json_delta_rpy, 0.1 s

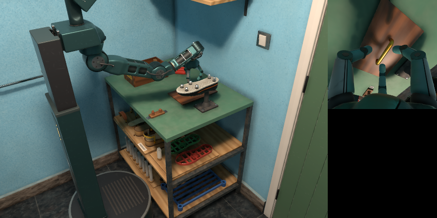R 667 28 98, 12 2 -99, 4 -100 -1, 56, tips 0 -37 153, 31 18 153, -31 18 152. Base. Camera -256 -1260 913, 40 73 -55, 86 -51 -5

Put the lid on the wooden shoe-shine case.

{"arm": {"position": {"x": -3.1, "y": -3.6, "z": -3.0}, "rotation": {"roll": -0.3, "pitch": 2.0, "yaw": -0.4}}}
